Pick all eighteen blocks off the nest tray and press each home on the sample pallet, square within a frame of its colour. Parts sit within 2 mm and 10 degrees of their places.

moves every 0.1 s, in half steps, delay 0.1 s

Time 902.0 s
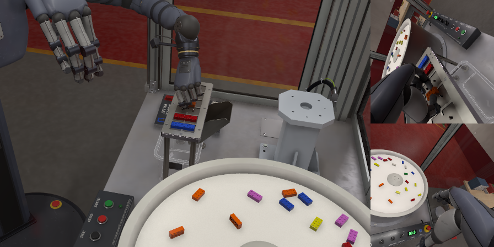C538 R461584395500600500567500426096t515488623i521606624m504606625r487607622l472604602e371569399 L513685504529595492525500597004t518467606i518441608m507456569r490460561l479461555e462640593

Lm500500497r500499497l500499498
hold
Lm500500497
L500500497m500499498r500499499l500499499
L500494497
L500486497
L500474497r500499499
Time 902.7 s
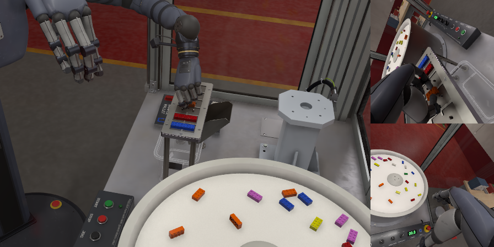C538 R461584395500600500567500426096t515488623i521606624m504606625r487607622l472604602e371569399 L513685503529595493525500597004t518467606i518441608m507455563r490458557l478459551e462640593

L500468500
L499464501
L499466501
L500478500
hold
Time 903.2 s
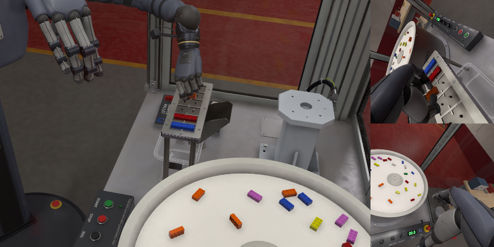C538 R461584395500600500567500426096t515488623i521606624m504606625r487607622l472604602e371569399 L513677503529595492525500597004t518467606i518441608m507455563r490458556l478459551e463638593

hold
hold
L500498506499492501500
L501496517499482504500
L501496538497474506500
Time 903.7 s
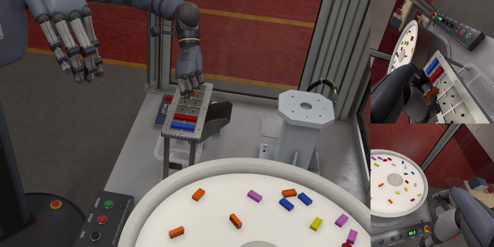C538 R461584395500600500567500426096t515488623i521606624m504606625r487607622l472604602e371569399 L514675504528596493521501598004t518467606i518441608m507455563r490458556l478459551e463638593

L503494559497468506500
L506496578497466506500
L508498587499464504500
L511502593500464503500
L512504594500464503500
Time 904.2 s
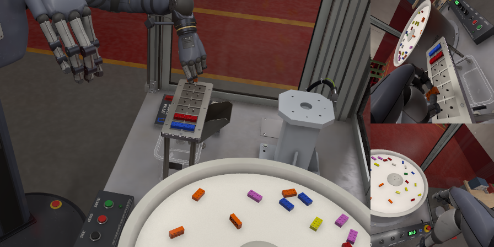C538 R461584395500600500567500426096t515488623i521606624m504606625r487607622l472604602e371569399 L515675523525597499491504600004t518467606i518441608m507455563r490458556l478459551e449647598

L512510594499464501500e438516515
L511516593499464501500
L513522590500464503500
L515526588500464503500
L516532584500464503500
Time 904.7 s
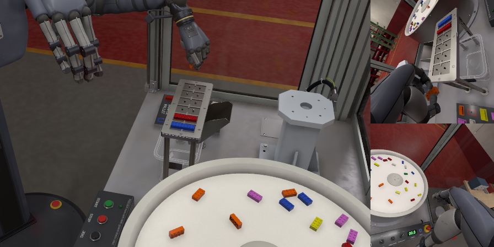C538 R460584395500600500567500426096t515488623i521606624m504606625r487607622l472604602e371569399 L518678548522597505459504591004t518467606i518441608m507455563r490458556l478459551e433652602

L517538580500464503500t499494496r499499500l500499500
L520544574502466504500
L519548571500466506500
L521554567500464506500
L520562564500464506500
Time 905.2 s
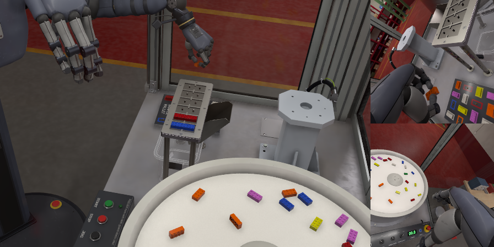C538 R461584395500600500567500426096t515488623i521606624m504606625r487607622l472604602e371569399 L523690569515598511431502573004t517467606i518440608m507455563r489457556l478458551e426656601

L521568557502464504500
L524572551503466505500
L524578545502466507500
L524584543502464507500
L523590537503464505500
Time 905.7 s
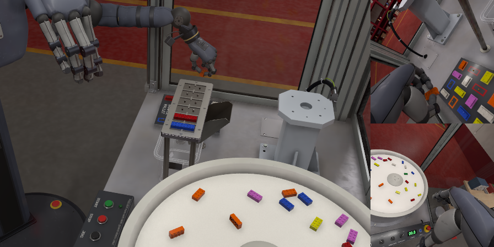C538 R461584395500600500567500426096t515488623i521606624m504606625r487607622l472604602e371569399 L529709583504599514412497547004t517467606i518440608m507455563r489457556l478458551e428661597

L523590529506466505500
L518582519504470504500
L513568509506476503500
L506554505504486501500
L501540501
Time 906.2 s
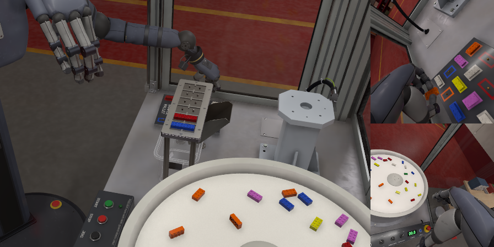C538 R461584395500600500567500426096t515488623i521606624m504606625r487607622l472604602e371569399 L534731589495598518403491521004t517467606i518440608m507455563r489457556l478458551e434668588

L500522500
hold
hold
hold
hold
L484492491497494497500
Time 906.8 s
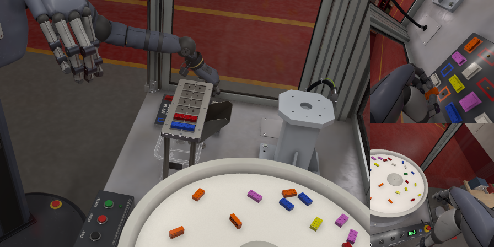C538 R461584395500600500567500426096t515488623i521606624m504606625r487607622l472604602e371569399 L534735589495598518403491521004t517467606i518440608m507455563r489457556l478458551e435669586

L464482484496488496500
L441474476496484496500
L423468472494480497500
L412470472491480498500
L409474475489480498500
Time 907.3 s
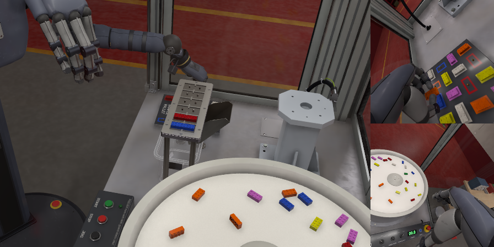C538 R461584395500600500567500426096t515488623i521606624m504606625r487607622l472604602e371569399 L520729584496599513400495508004t517467606i518440608m507455563r489457556l478458551e421673585

L408484477486480498500
L411496476484480499500e409500485
L428516481486482501500e431486502
L450534487486484501500e457478515
L476540494e483480519
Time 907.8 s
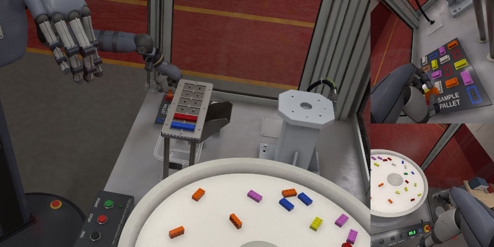C538 R460584395500600500567500426096t515488623i521606624m504606625r487607622l472604602e371569399 L498728578497600501400497491004t517467606i518440608m507455563r489457556l478458551e397674582

L493538499e501484520
L500524500e506490514
Le503496505
hold
hold
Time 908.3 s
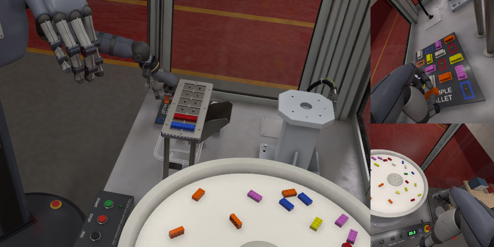C538 R461584395500600500567500426096t515488623i521606624m504606625r487607622l472604602e371569399 L496735577497600498401496488004t517467606i518440608m507455563r489457556l478458551e396670586

hold
L501518501497500500500
L501536501
L500540500
L500532500
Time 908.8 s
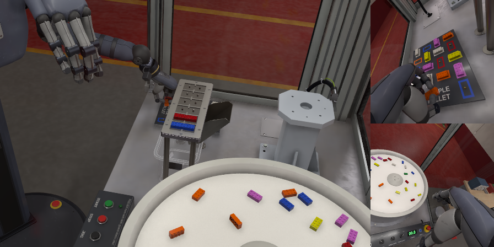C538 R461584395500600500567500426096t515488623i521606624m504606625r487607622l472604602e371569399 L496740577496600496401496489004t517467606i518440608m507455563r489457556l478458551e397671585

L500524500
L500516500
L500510500
L500508500
hold
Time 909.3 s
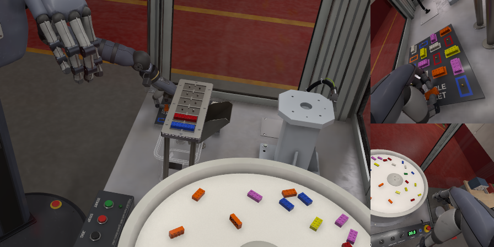C538 R461584395500600500567500426096t515488623i521606624m504606625r487607622l472604602e371569399 L497745577497600496401496488004t517467606i518440608m507455563r489457556l478458551e398673584

hold
hold
Lt499496498i501506498
Lt500499499i501502499
L499500499t500501500i500499500
L499498499t500503500i500498500
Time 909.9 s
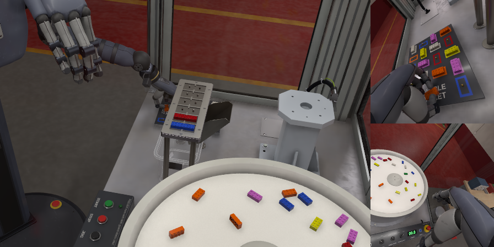C538 R460584395500600500567500426096t515488623i521606624m504606625r487607622l472604602e371569399 L497745577497600497401496488004t517467606i518440608m507455563r489457556l478458551e398673583

L500496500t500504502i499496500
L501492501t500505501i499494500m500501503r500501502l500501501
L500488500m500501506r500500504l501503503
L499484499501500501500m500500506r500501504l500501503
L499486499513500501500m500500506l501501505
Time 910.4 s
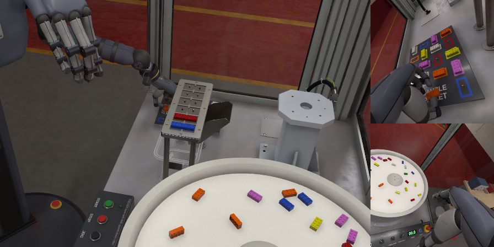C538 R461584395500600500567500426096t515488623i521606624m504606625r487607622l472604602e371569399 L497743577496600497401496488013t517473607i517434608m507456567r490457559l478460553e397672584

L499488499524502500500m500500505r501503504l501501504e497508492
L500490497530502500500r501502504l501501504e500504497
L500490497533502500500m500500502r500501504e504500501
L500490497533500500500l500500502e506500500
L499492499530500500500r500500502e504506493
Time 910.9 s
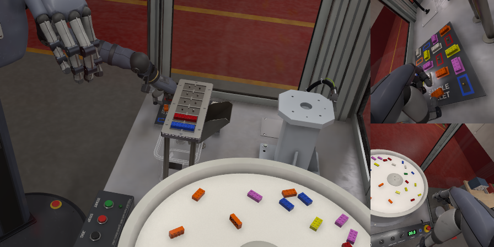C538 R461584395500600500567500426096t515488623i521606624m504606625r487607622l472604602e371569399 L496740578496598520401499489013t517473607i517433608m507456574r490460565l479461559e397673583

L500494500517502499500
hold
L500500500501500501500
hold
L500500500500500500500
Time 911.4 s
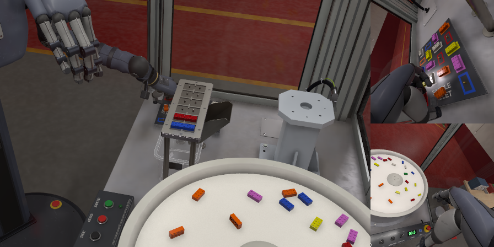C538 R461584395500600500567500426096t515488623i521606624m504606625r487607622l472604602e371569399 L496739578497595531401500489013t517473607i517433608m507456574r490460566l478461560e398674582

L500502500
L499510499500504500500
L499518499501506501500
L499522501
L500520500
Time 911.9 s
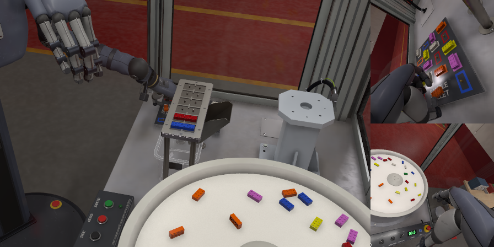C538 R461584395500600500567500426096t515488623i521606624m504606625r487607622l472604602e371569399 L496741578497595531400500492013t517473607i517433608m507456574r490460566l478461560e398674582

L500518500
L500516500
hold
hold
L500500500
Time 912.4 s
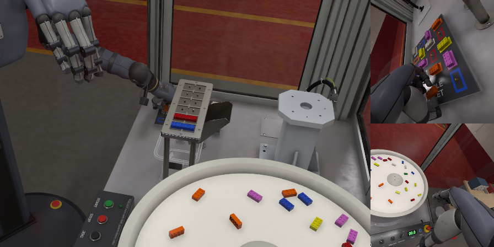C538 R461584395500600500567500426096t515488623i521606624m504606625r487607622l472604602e371569399 L496745578497595531400500492013t517473607i517433608m507456574r490460566l478461560e399675580

hold
Lt500496500i500504500
Lt501495500i501505500
Li501505500
Li500505500
Lt500499500i500505500
Lt500501500i500501500
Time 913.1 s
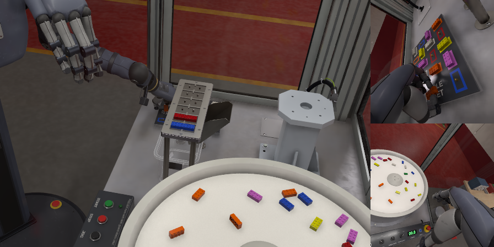C538 R461584395500600500567500426096t515488623i521606624m504606625r487607622l472604602e371569399 L496745578497595531400500492005t518468607i518439608m507456574r490460566l478461560e399675580

Lt500499498i501502498r500500499l500500499
Lt500495497i501505497m500500497r500500497l501500497
Lt500492496i501507496
Lt501494497m500500497r500500497l501499497
Lt501492497i502509497m500500497r500500497l501500497
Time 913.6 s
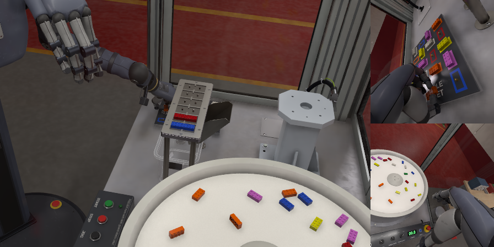C538 R461584395500600500567500426096t515488623i521606624m504606625r487607622l472604602e371569399 L496745578497595531400500492004t518468606i518441607m507456571r490460563l479461557e399675580

Lm500500497r500500497l500500498
Li501509496m500500497r500500497l500500498
Lm500500497r500500497l500500498
hold
Lm500500497r499499498l500499498
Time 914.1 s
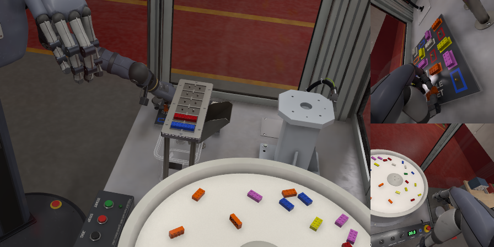C538 R461584395500600500567500426096t515488623i521606624m504606625r487607622l472604602e371569399 L496745578497595531400500492004t518468607i518441608m507456566r491460559l479460553e399675580

hold
L500494500
L500486500m500499498r500499499l500499499
L500474500
L500468500
L500464500t500492496r500498499
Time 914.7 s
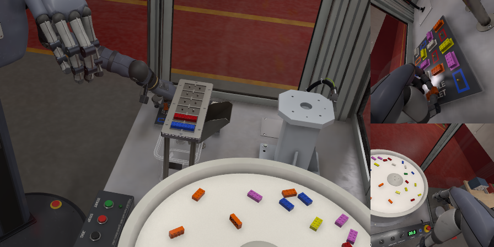C538 R461584395500600500567500426096t515488623i521606624m504606625r487607622l472604602e371569399 L496742578497595531400500492004t518468607i518441608m507455563r490459557l478459551e398675581

L500466500
L499478501
L500492500
hold
hold
